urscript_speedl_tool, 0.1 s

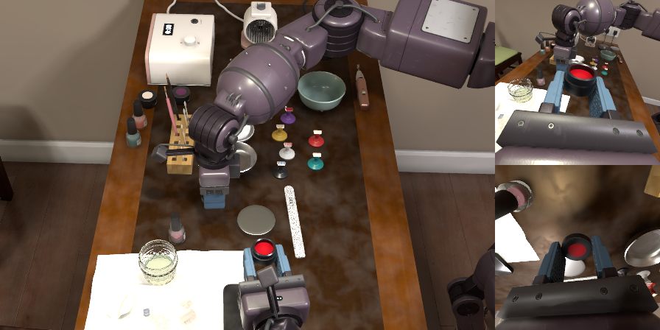R -43 987 838, -1 100 1, -6 -1 100, 41. L 42 852 591, -17 0 99, 99 2 17, 38. Camera 1047, 2 73 68, 100 -2 0

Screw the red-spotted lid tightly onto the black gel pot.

speedl(in_tool([-0.028, -0.151, -0.234, -0.07, 0.08, -0.50]), a=5) # right
rq_move(170) # right
speedl(in_tool([0.000, 0.000, 0.001, 0.00, 0.00, 0.00]), a=5) # left
rq_move(178) # left
